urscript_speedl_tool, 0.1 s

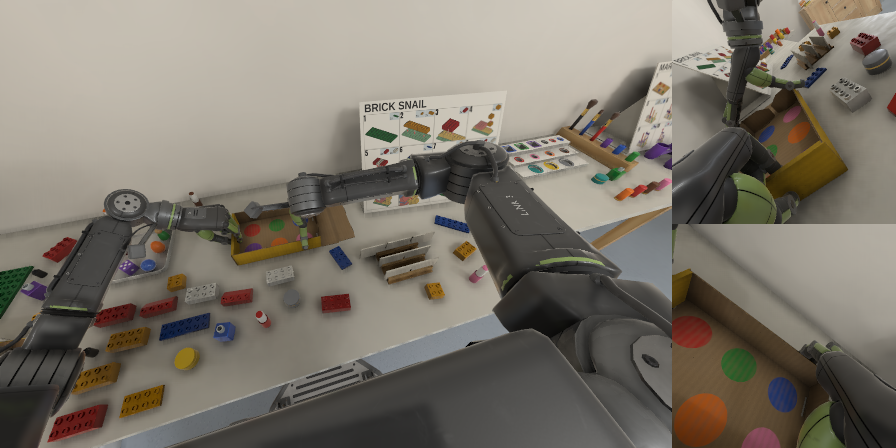R -99 487 389, -1 100 -3, -27 2 96, 96, tips 15 -37 106, 21 130 107, 4 130 108, -13 131 105, -31 124 85. L -270 493 341, 27 96 9, -92 28 -26, 0, tips 16 -41 122, 17 -57 125, 7 -45 63, -10 -43 56, -22 -42 51. Base. Head -15 51. Camera 515, 0 78 63, 100 0 0

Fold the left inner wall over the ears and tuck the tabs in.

speedl(in_tool([0.001, -0.004, -0.003, 0.00, 0.00, 0.00]), a=5) # right
rq_move(0) # right
set_thumb([0.000, 0.000, 0.000]) # right
set_index([0.000, 0.000, 0.000]) # right
set_middle([0.000, 0.000, 0.000]) # right
set_ring([0.000, 0.000, 0.000]) # right
set_little([0.000, 0.000, 0.000]) # right
speedl(in_tool([-0.002, 0.000, 0.007, -0.16, 0.01, -0.02]), a=5) # left
rq_move(255) # left
set_thumb([0.000, 0.000, 0.000]) # left
set_index([0.000, 0.000, 0.000]) # left
set_middle([0.000, 0.000, 0.000]) # left
set_ring([0.000, 0.000, 0.000]) # left
set_little([0.000, 0.000, 0.000]) # left
set_base([0.000, 0.000, 0.00])
set_head([0.00, 0.00])
